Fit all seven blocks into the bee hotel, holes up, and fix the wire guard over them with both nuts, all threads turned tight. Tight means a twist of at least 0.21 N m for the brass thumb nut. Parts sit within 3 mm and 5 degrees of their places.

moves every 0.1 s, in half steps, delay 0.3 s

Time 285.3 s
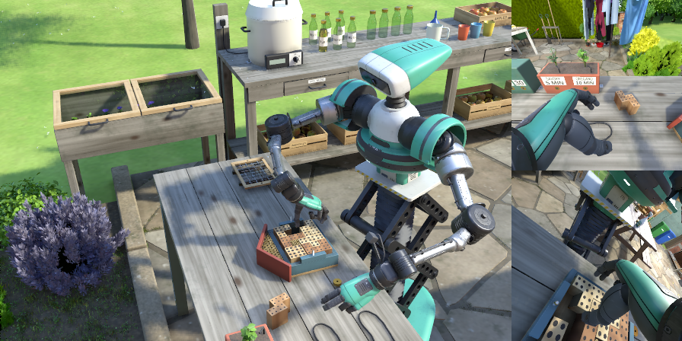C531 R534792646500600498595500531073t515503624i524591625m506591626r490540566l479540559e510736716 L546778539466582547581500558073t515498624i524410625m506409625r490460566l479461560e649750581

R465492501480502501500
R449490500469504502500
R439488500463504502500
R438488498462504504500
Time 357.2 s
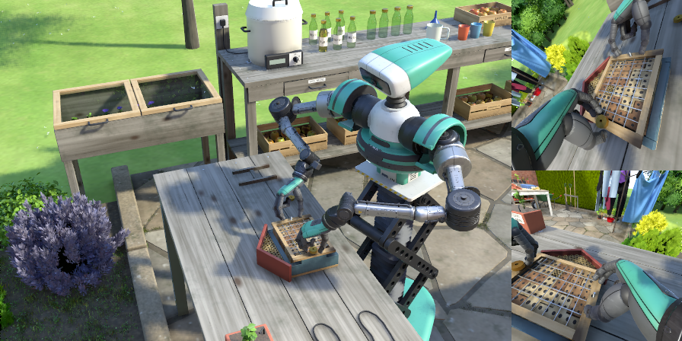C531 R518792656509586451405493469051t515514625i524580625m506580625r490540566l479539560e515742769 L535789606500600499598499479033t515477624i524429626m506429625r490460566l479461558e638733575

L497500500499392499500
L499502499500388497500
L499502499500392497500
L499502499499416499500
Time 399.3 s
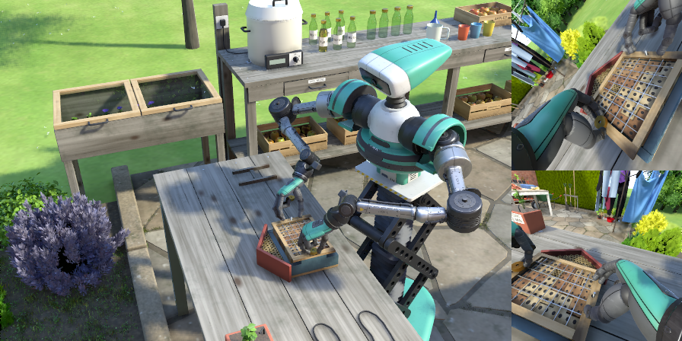C531 R518792655509586450405493469052t516513624i524580625m506580625r490540566l479539560e515742768 L535791606500600499599500483019t515472624i524438625m505439625r489457556l478458551e639735576

Lt498496499i500502499m500501499
Lt500501500i500499500m500499500
Li500498500m500499500
Lt500501500i500498500m500498500
Lt500501500i500497500m500498500
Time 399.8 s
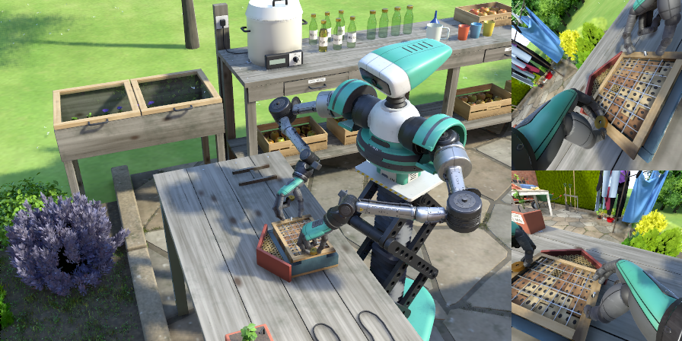C531 R518792655509586450405493469052t516513624i524580625m506580625r490540566l479539560e515742768 L535790606500600500599500483022t515474624i524437625m506438625r489457556l478458551e638735576

Lt500504500i500494500m500494500r500501501l500501501
Lt499505500i500494500m500493500r500501502
Lt500503500r500502506l501502505
Lt500499500r500501504l501501504
Ll501502503
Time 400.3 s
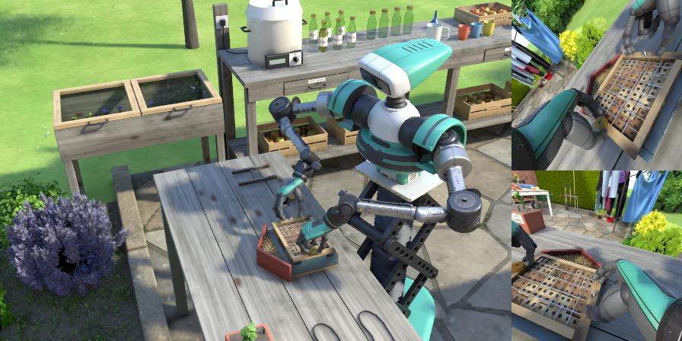C531 R518792655509586450405493469052t516513624i524580625m506580625r490540566l479539560e515742768 L535790606500600500598500483030t515478624i524431625m506433625r490458556l478459551e638735576

Lr500500502l501500504
hold
Lr500500502
Lr500500502
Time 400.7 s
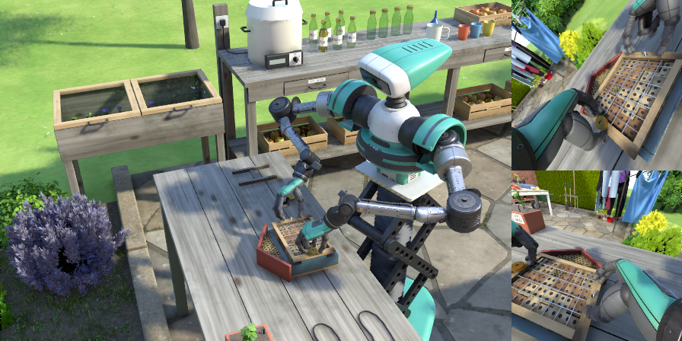C531 R518792655509586450405493469052t516513624i524580625m506580625r490540566l479539560e515742768 L535790606500600500598500483034t515478624i524429625m506429625r490459561l478461556e638735576

Lr500500502l500500501
Lr500500502
L499498499500494500500m501499500
L500498500501466499500t500495500i499502500m501501500l500500499
L500500500500432497500t499500500i499500500m500499500l501500500
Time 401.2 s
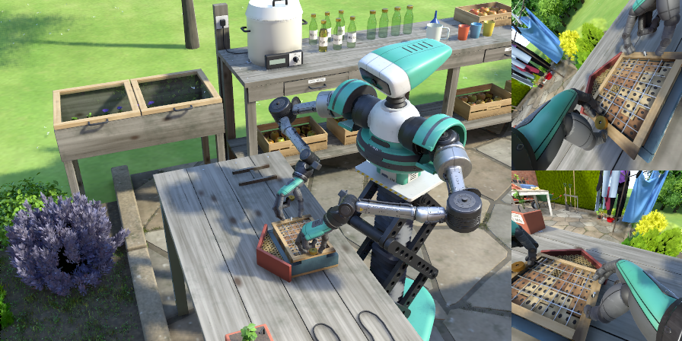C531 R518792655509586450405493469052t516513624i524580625m506580625r490540566l479539560e515742768 L535790607500600500598500483033t515478624i524429625m506429625r490459565l479461560e638735576

L499502501500408497500t500501500m500500501
L497500500500398500500
L497500500500400500500e437520514
L499500499499410499500
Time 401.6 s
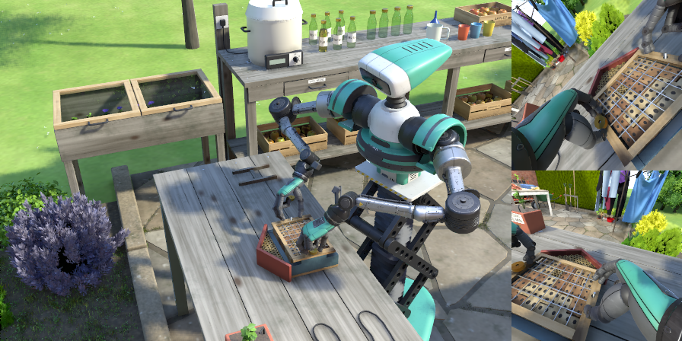C531 R518792655509586450405492469052t516514624i524580625m506580625r490540566l479539560e515742768 L535790606501600500597499524033t515477624i523429625m506429625r490459566l479461559e636737576

L499500499499444499500
L499500499499478499500
hold
hold
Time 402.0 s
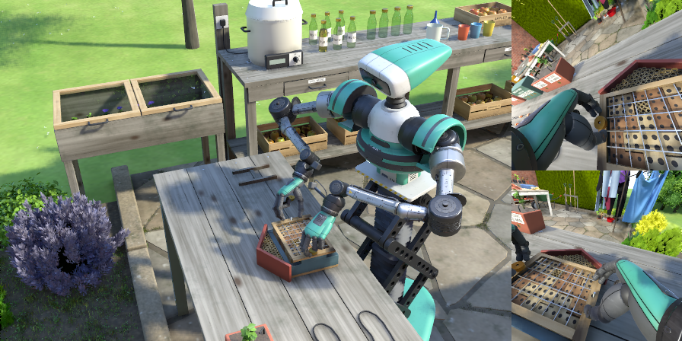C531 R518792655509586450405493469052t516513625i524580625m506580625r490540566l479539560e515742768 L535790606499600500567500574033t515477624i523429625m506429626r490459566l479461560e625741579

Rt494497499 L500502500t500498500i501502500m500504499
L499504499t500495500i501504500m500506499
L499504499i500504500
Lt500496500i500505500m500504500
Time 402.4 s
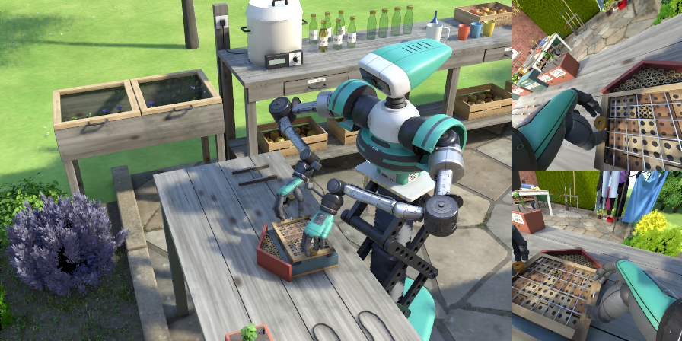C531 R518792655509586450405492469052t516513624i524580625m506580625r490540566l479539560e515742768 L535790606500600500566500575032t515477624i523429625m506430625r490459566l479461560e624741579

Rt494498500 Lt500501500i500505500m500504500
L500502500500502500500i500505500m500504500
L499502499500516500500i500505500m500499500
Rt493499500 L500502500500532500500t500497500i499501500m500501500
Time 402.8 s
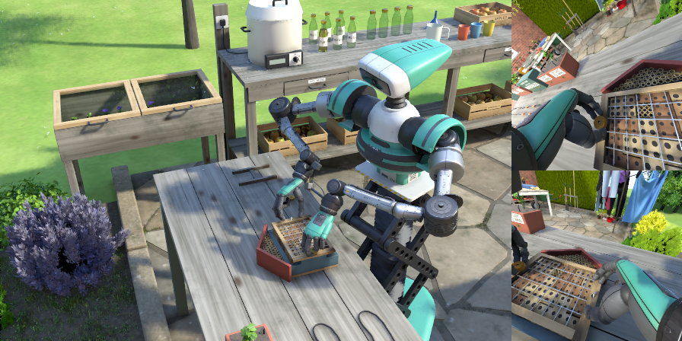C531 R518792655509586450405492469052t516513624i524580625m506580625r490540566l479539560e515742768 L535790606500600500566500575023t515474624i524435625m506436625r490459566l479461560e624741579

L500500500500546500500t501490498i499503499m500504499r500500499l500500499
L500498500500550500500t501484496i499506497m499508497r500500497l500500497
Rt493499500 L499498499501548501500t501482494i499509496m499509496e535482491
L499498499501540501500t499482495i498510497r500500497l501500497
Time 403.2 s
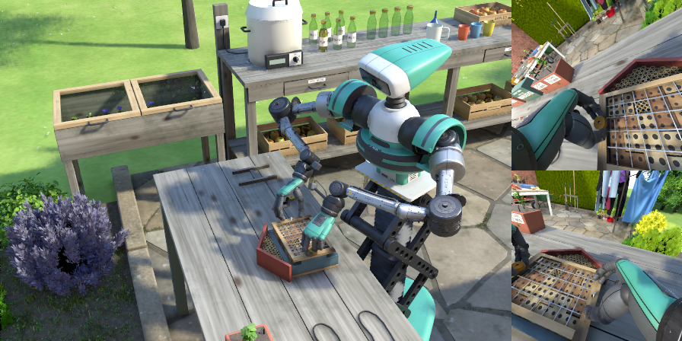C531 R518792655509586450405493469052t516513624i524580625m506580625r490540566l479539560e515742768 L535791606500600499579500561021t516473624i524437626m506436625r490459565l479461559e629740578

Rt493499500 L499498499501524501500r500500497
Rt493499500 L499498499500510500500t496483495l501499498
Rt493499501 Lt495483495i499510497r500499497l500500498
hold
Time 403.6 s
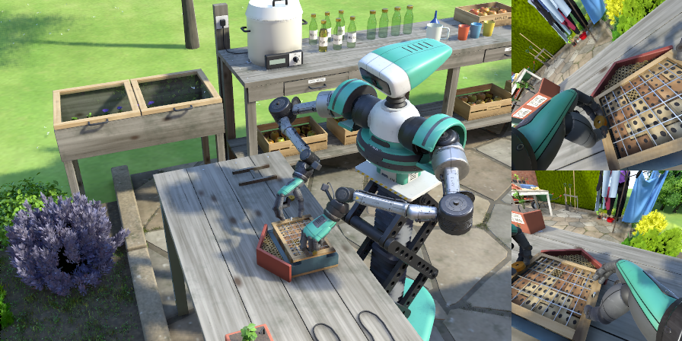C531 R518792655509586450405492469052t516513624i524580625m506580625r490540566l479539560e515742768 L535791606500600500593500537018t519471624i523438625m505438625r490460561l479461556e634737577

Lt494483494r500499497l500500498
hold
hold
L499496499t493483494i499509497r500499498l500499499
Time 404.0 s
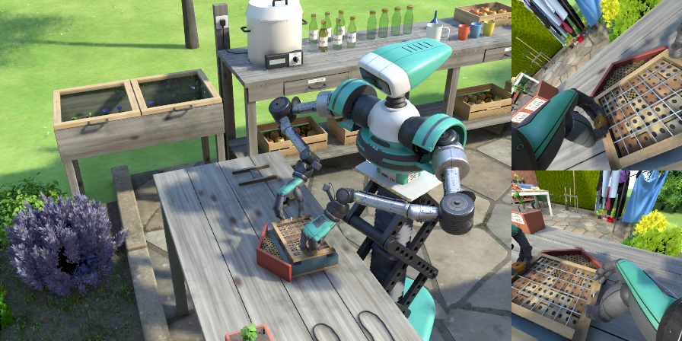C531 R518792655509586450405493469051t516514625i524580625m506580625r490540566l479539560e515742768 L535791606500600500593500536018t519471624i523438625m505438625r490459558l479460553e634737577

hold
Rt494498499
Lt492483494m501507497r500499499l500499499
hold
L500498497500508500500
L500498497500518500500
L500496497500526500500t491483494
L500496497500530500500
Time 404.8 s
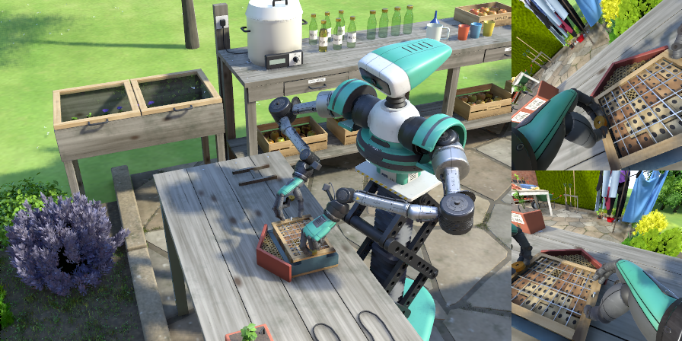C531 R518792655509586450405493469052t516513624i524580625m506580625r490540566l479539560e515742768 L535791606500600500594500535018t518472624i524438625m506438625r490457556l478458551e634737577

L500496497500524500500
L498496496500514500500
hold
hold
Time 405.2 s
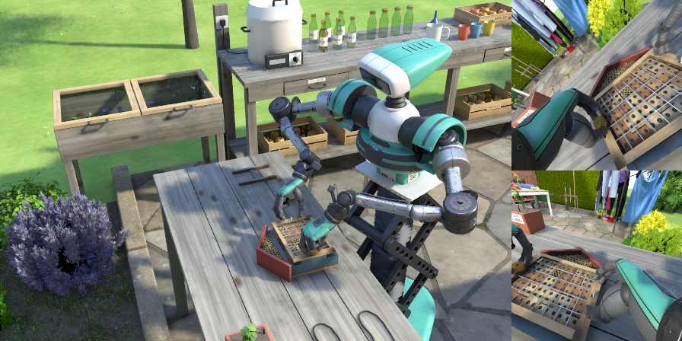C531 R518792655509586450405493469052t516513624i524580625m506580625r490540566l479539560e515742768 L535791607500600500598500518019t519472624i524438625m506438625r490457555l478458551e637736576

Rt493498499 L500498497500514503500
L500496497500524503500
Rt493498500 L500496497500530500500
L499498499500528500500
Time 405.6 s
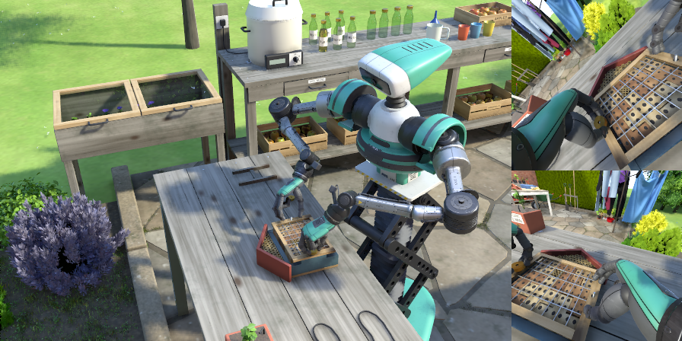C531 R518792655509586450405493469052t516513624i524580625m506580625r490540566l479539560e515742768 L535791607500600500599500513019t519472624i524438625m506438625r490457555l478458551e637736576

L497498500500520500500
Rt493499500 Lt498484495m500505498
hold
hold
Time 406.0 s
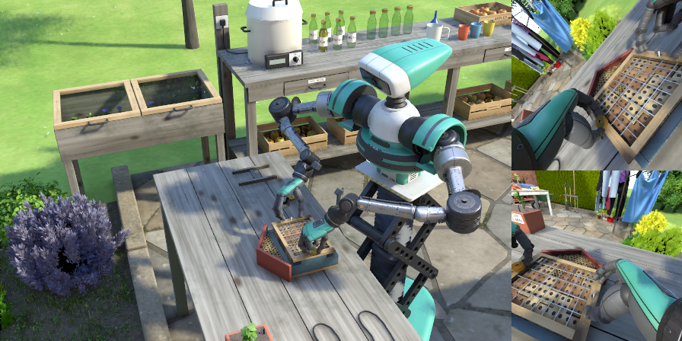C531 R518792655509586450405493469052t516513624i524580625m506580625r490540566l479539560e515742768 L535791606500600499600500496018t512471623i524436626m506440624r490457555l478458551e639735576

Lt499492498i499506498m500502499
Lt500499500i500500501m500500499
Lt500501500i500499500m500499500
Lt499501500i500498500m500498500
Lt499501499i500498499m500498500
Lt500502500i500497500m500497500
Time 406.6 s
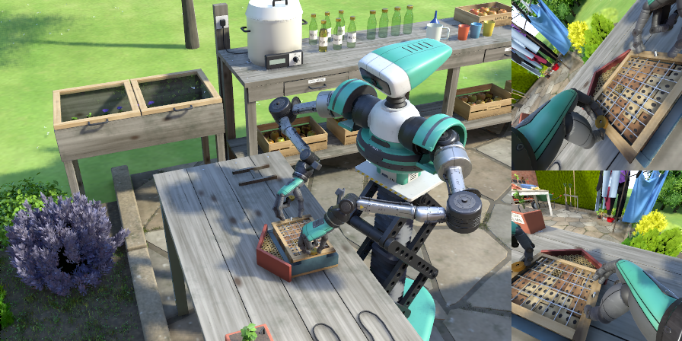C531 R518792655509586450405493469052t515513624i524580625m506580625r490540566l479539560e515742768 L535790606500600500600500495022t513474624i524435626m506438624r490457555l478458551e638735576

Lt501505500i500494500m500492501r500501504l500501503
Lt502504501
Lt502501501i500497500r500502506l501502506
Lr500501504
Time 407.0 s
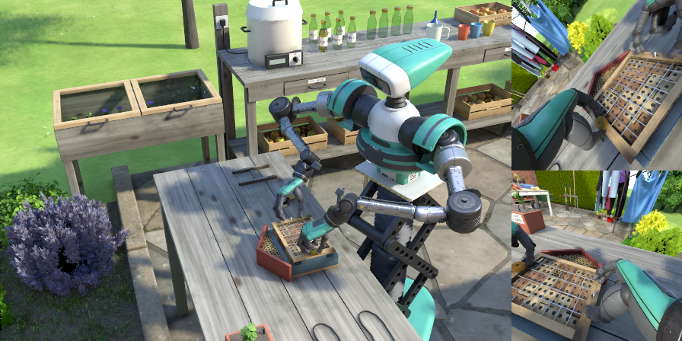C531 R518792655509586450405493469052t516513624i524580625m506580625r490540566l479539560e515742768 L535790606500600500600500494029t512477624i524431626m506434625r490457556l478459551e638735576

Lt501499500m500499500r500500504l500500503
Lr500500502l500500502
L499498499r500500502
Lr500500502
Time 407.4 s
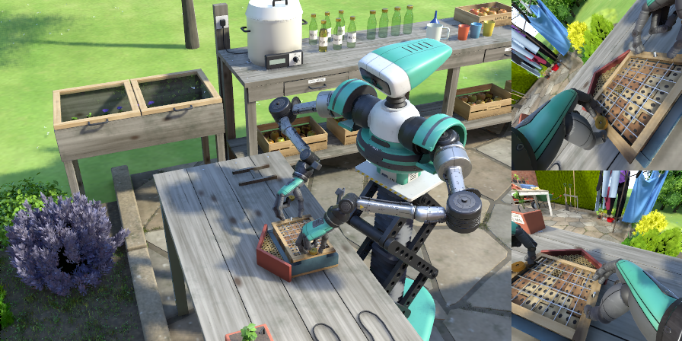C531 R518792655509586450405493469052t515514624i524580625m506580625r490540566l479539560e515742768 L535790606500600500600500494034t514478625i524429626m506429625r490459563l478460557e638735576

Lr500500502l501500501
Lr500501501
hold
hold
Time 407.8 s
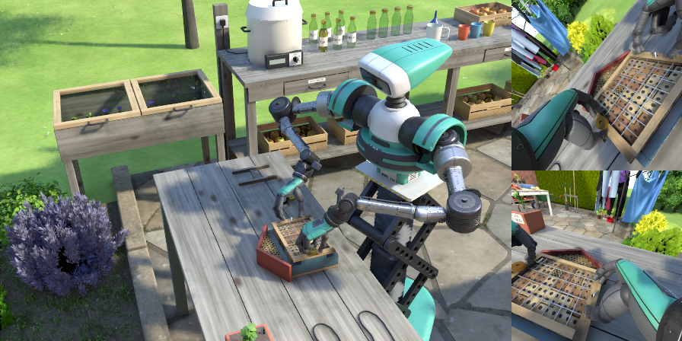C531 R518792655509586450405493469052t515514624i524580625m506580625r490540566l479539560e515742768 L535790606500600500600500494034t514478624i524429626m506429625r490460566l479461559e638735576

L500502500
Rt494499500
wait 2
R499504501 L497498500t501503500i500497500m500497500
R499494501 L497492500
R499482499t494498500 L499482499
R500472500 L500474500t500501500
R500466500t503500500 L501468501
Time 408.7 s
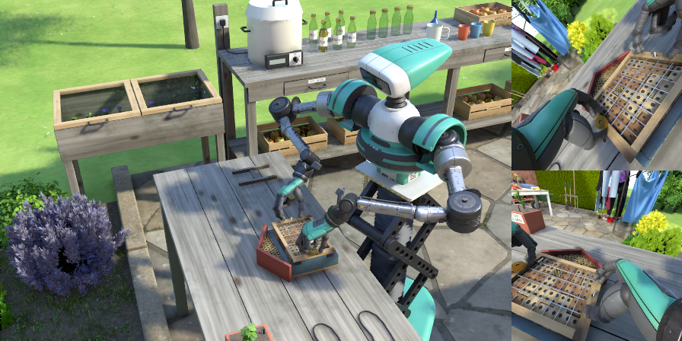C531 R518792656509587451405493469051t515514624i524580625m506580625r490540566l479539560e515742768 L535790606500600500600500494037t515479624i524427626m507427625r490460566l479461559e638735576

R501466501t505501500 L501468501
R500478500 L500478500
hold
hold
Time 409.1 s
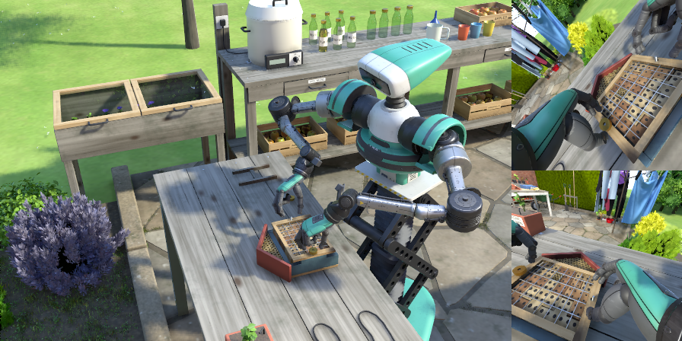C531 R518786655508587451405492469053t512513624i524580625m506580625r490540566l479539560e515740769 L535784606500600500600500494040t515481624i524426626m507426625r490460566l479461559e639733575

R500500500
hold
hold
hold
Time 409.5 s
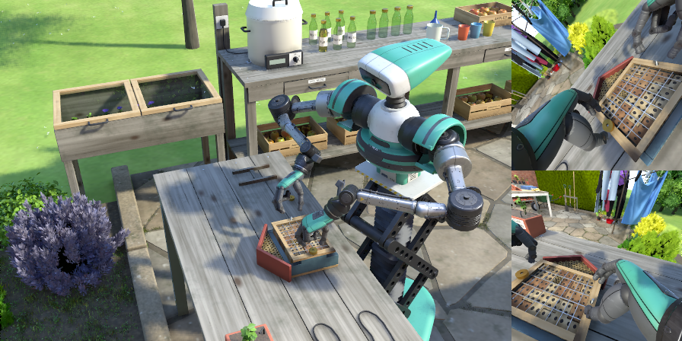C531 R518784655508587451405492469052t515513624i524580625m506580625r490540566l479539560e515740769 L535783606500600500600500494040t515481624i524426626m507426625r490460566l479461559e639733575

L501500501
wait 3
Re503508500
Re510524504 Le499492499
Re516540506
Re522548506
Re524552506
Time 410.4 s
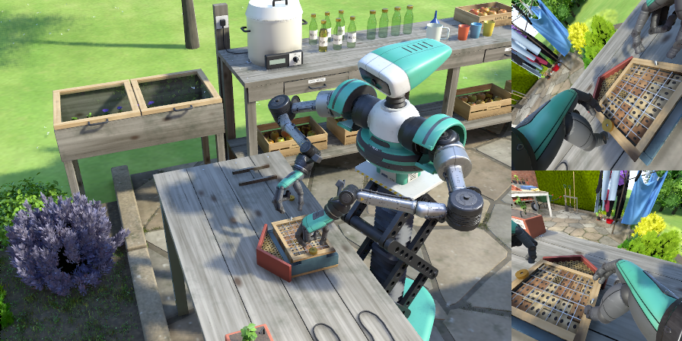C531 R518784655508587451405492469052t515513624i524580625m506580625r490540566l479539560e516742769 L535783606500600500600500494040t515481624i524426626m507426625r490460566l479461559e639732575

R500498500e529552504
Re530554502
Re535556499
Re540560498
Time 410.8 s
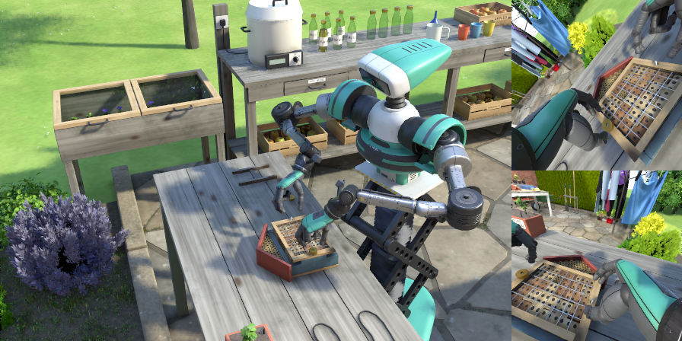C531 R518784655508587451405492469052t515513624i524580625m506580625r490540566l479539560e521752770 L535783606500600500600500494040t515481624i524426626m507426625r490460566l479461559e639732575

Re545562494
Re552566490
Re559568485
Re564568479
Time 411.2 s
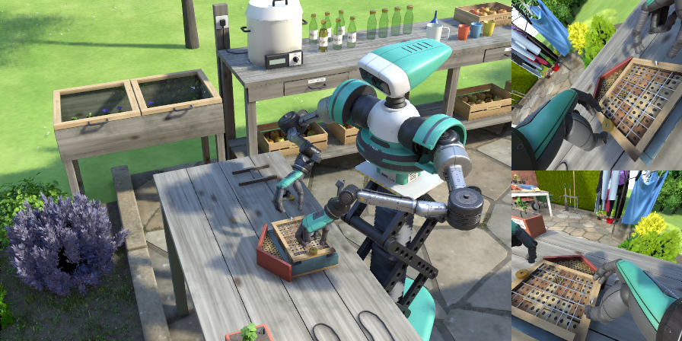C531 R518784655508587451405492469052t515513624i524580625m506580625r490540566l479539560e528764770 L535783606500600500600500494040t515481624i524426626m507426625r490460566l479461559e639732575

Re571566474
Re576564468
Re581558462
R501500501e580552458
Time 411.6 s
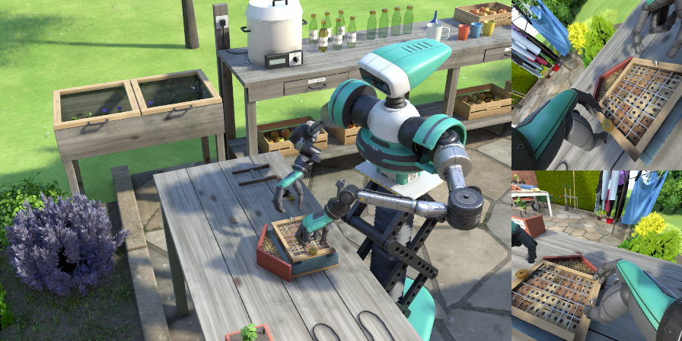C531 R518784655508587451405491469052t515513624i524580625m506580625r490540566l479539560e542778766 L535783606500600500600500494040t515481624i524426626m507426625r490460566l479461559e639732575

Re553532470
R500500500
R499498499500500500500
hold
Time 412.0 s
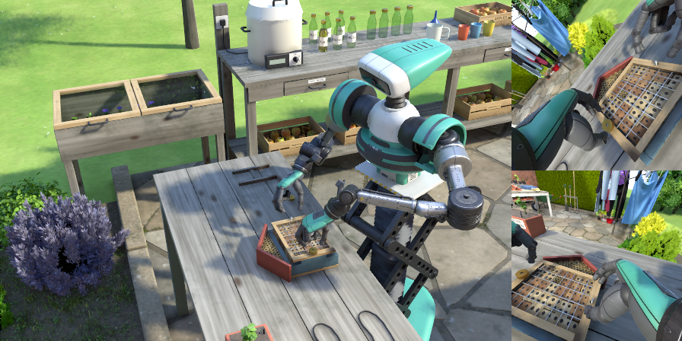C531 R518784656508587451405491469052t515513624i524580625m506580625r490540566l479539560e556788758 L535783606500600500600500494040t515481624i524426626m507426625r490460566l479461559e639732575

R500500500
R499502499t500504500i500496500m500497500
R490504494501496499500t500505500i500495500m500496500
R480508493503490500500m500496500
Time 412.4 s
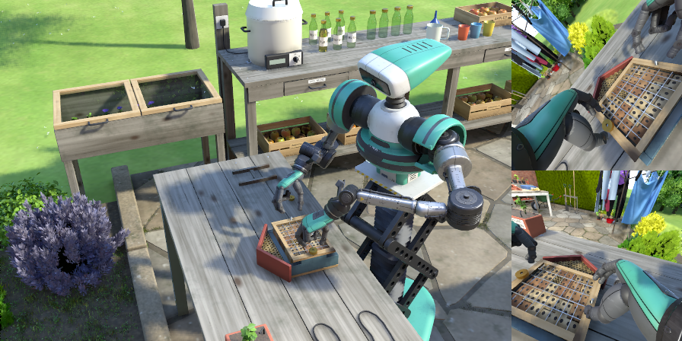C531 R518784655508587451405491469052t515513624i524580625m506580625r490540566l479539560e556788758 L535783606500600500600500494040t515481624i524426626m507426625r490460566l479461559e639732575

R475512504507478501500t501506499i500498500r500500499l500500499 L500500500
R474518520510470504500t500499500i500500501m500500501r499500500l500499500
R475518531512464505500t500499500i500501500m500500501r499500500
R475520537512464505500i501500500m500499500r500500501
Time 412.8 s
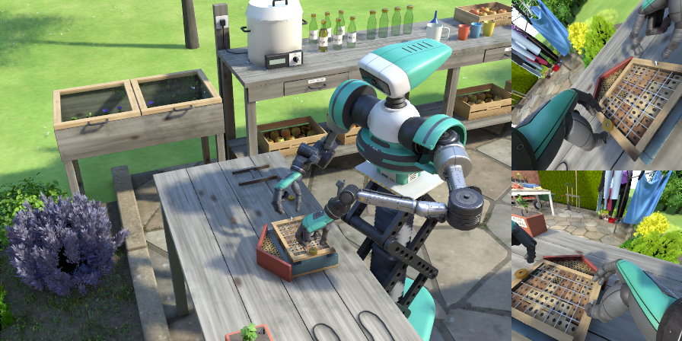C531 R516786654511588453407492464043t515518624i524575625m506576625r490540566l479539560e553787759 L535783606500600500600500494040t515481624i524426626m507426625r490460566l479461559e639732575

R476520540512464505500i500499500
R479520542510464506500l501501500
R483520546510464506500
R488518553509464508500
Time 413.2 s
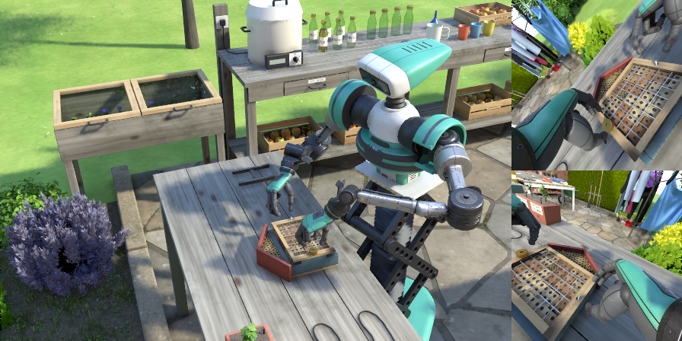C531 R511790661518592465419494441043t515518624i524575625m506576625r490540566l478538560e547780768 L535783607500600500600500494040t515481624i524426626m507426625r490460566l479461559e639732575

R492516557509464508500i500501500
R498516557509464508500
R502516558508464509500
R505518561508464509500
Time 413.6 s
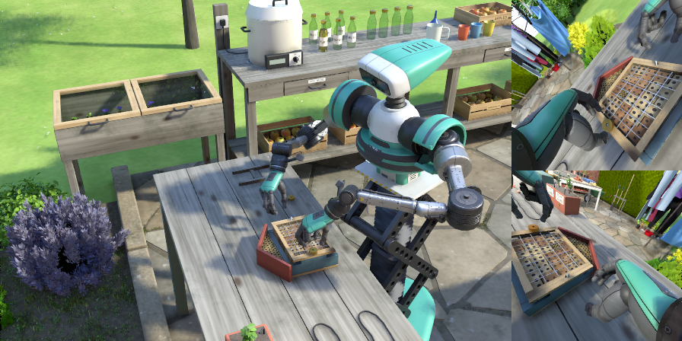C531 R507794672521595477438494422042t515518624i524575626m506575625r490540567l479539560e544771779 L535783606500600500600500494040t515481624i524426626m507426625r490460566l479461559e639732575

R510516562508464509500
R511516560506464511500
R514516560506464511500
R514516560506462511500
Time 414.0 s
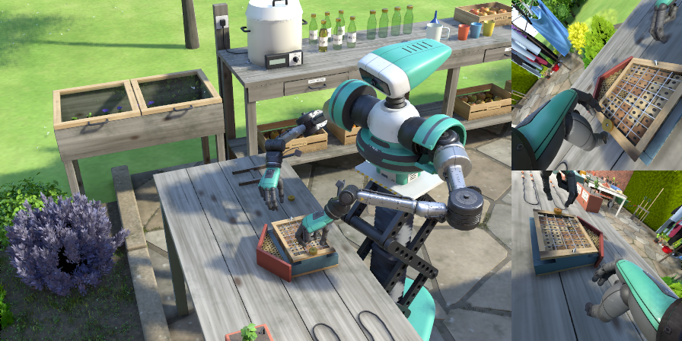C531 R508798685519597488460496408042t515518624i524576626m506575625r490540567l479539560e545762788 L535783606500600500600500494040t515481624i524426626m507426625r490460566l479461559e639732575

R518516558504462511500
R519516560504464511500
R523516558502464513500
R525514557502464513500
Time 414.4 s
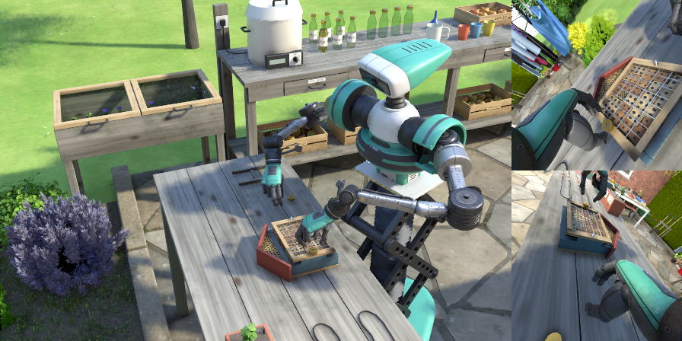C531 R510801697513599496486498401042t515518624i524576626m506575625r490540567l479539560e550758795 L535783606500600500600500494040t515481624i524426626m507426625r490460566l479461559e639732575

R527514554502464513500
R530512548502468510500
R533506532502478507500
R532502518502486504500
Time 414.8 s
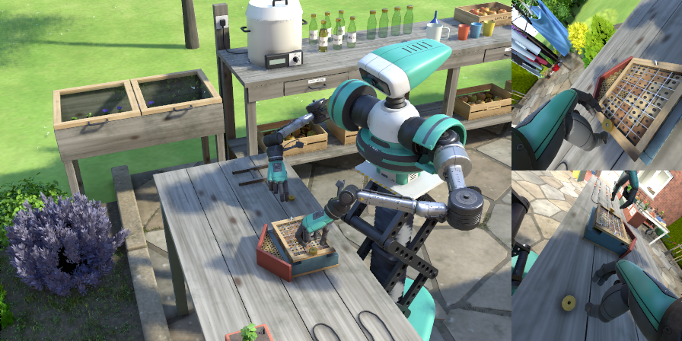C531 R515804709505600499512499401042t515518624i524576626m506575625r490540567l479539560e560757799 L535783606500600500600500494040t515481624i524426626m507426625r490460566l479461559e639732575

R520500507
hold
hold
hold
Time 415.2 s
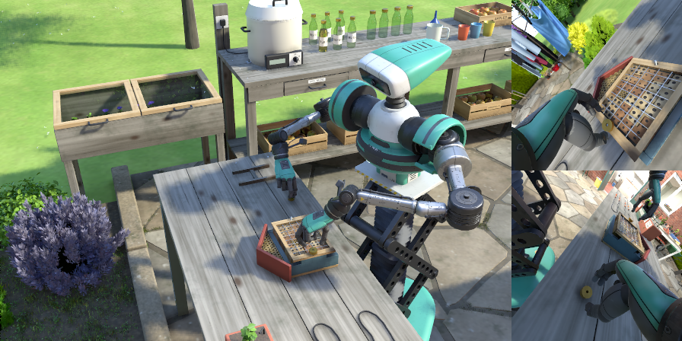C531 R521805715500600500526500404042t515518624i524576626m506575625r490540567l479539560e566757801 L535783606500600500600500494040t515481624i524426626m507426625r490460566l479461559e639732575

hold
R500510497
R499522492
R498530490499500501500
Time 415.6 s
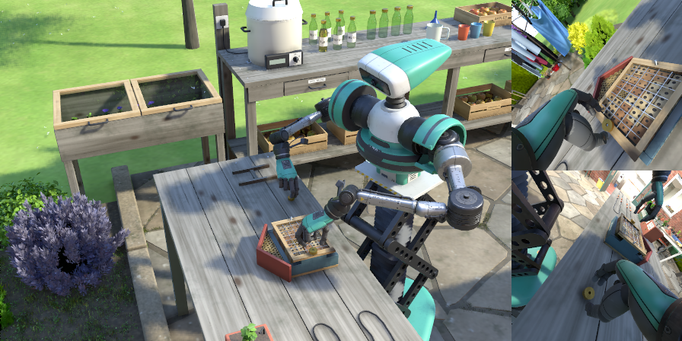C531 R521805715500600500526500404042t515518624i524576626m506575625r490540567l479539560e566756801 L535783606500600500600500494040t515481624i524426626m507426625r490460566l479461559e639732575

R499530492
R500524494
R500516497
R500512500
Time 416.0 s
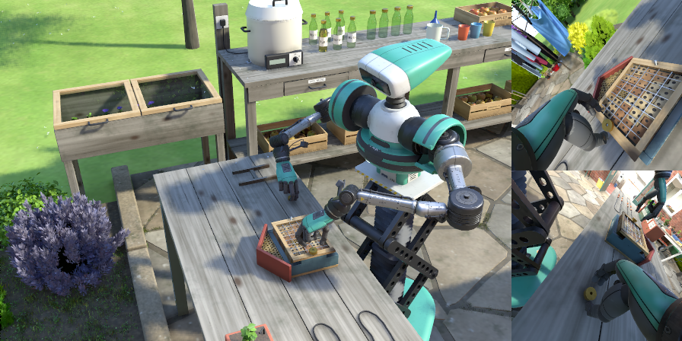C531 R521810714500600500526500404042t515518624i524576626m506575625r490540567l479539560e565757800 L535783606500600500600500494040t515481624i524426626m507426625r490460566l479461559e639732575

R500514503
Rt500501500
hold
hold
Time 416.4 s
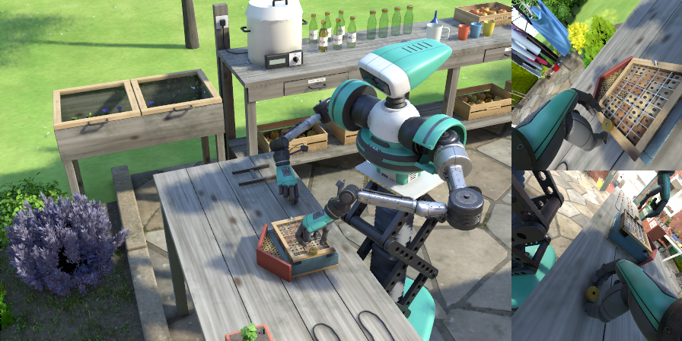C531 R521812713499600500526500404043t515517624i524575625m506575625r490540567l479539560e564758800 L535783606500600500600500494040t515481624i524426626m507426625r490460566l479461559e639732575

R500504506t500505500i500495500m500495500
R503494508
Rm500495500
R502494504t500503500i500494500m500495500
R501498501t500503500i500495500m500495500
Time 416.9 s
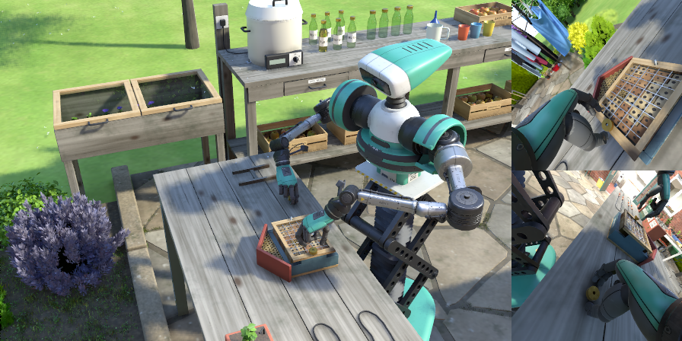C531 R521812714500600500526500404036t515521624i524572626m506571625r490540567l479539560e565758800 L535783606500600500600500494040t515481624i524426626m507426625r490460566l479461559e639732575

Rt500503500i500495500m500495500
Rt500504500i500494500m500495500
Rt500504500i500495500m500495500
Rt500504500i500494500m500495500
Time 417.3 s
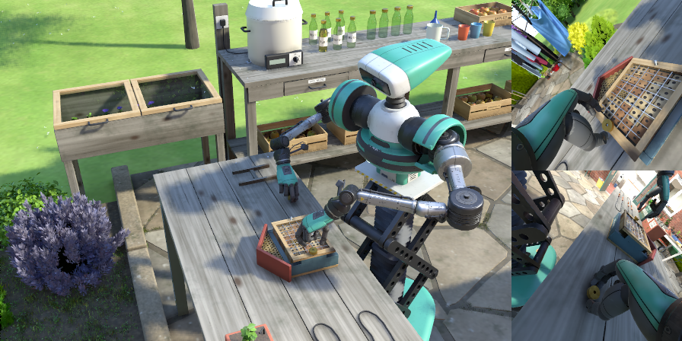C531 R522811714500600500526500404026t515524624i524566626m506565625r490540567l479539560e566757800 L535783606500600500600500494040t515481624i524426626m507426625r490460566l479461559e639732575

Rt500503499i500498499m500499499r500500499
Rt500509498i499497498m500497498r500500498l500500498
Rt501514496i499495498m500495497r500500497
R499498499t501514496i499494498r500500497l500500497 Lt500502500i500498500m500498500
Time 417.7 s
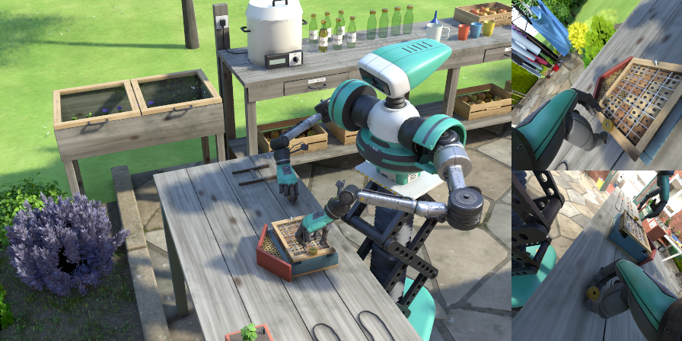C531 R521811714500600500526500404022t515525625i524561626m506562626r490540566l479539560e566757800 L535783606500600500600500494040t515481624i524426626m507426625r490460566l479461559e639732575

R491492498500498500500t501514496i499493498m499493497r500500497 L501498499503498500500t500506500i500494500m500494500
R487484494500494500500t501513497r500500497l501500498 L501496499510494501500
R492474479500484500500r500500497l501501498 L501498496519486503500
R501470466500474500500r500500497l501501498 L501498496526482504500
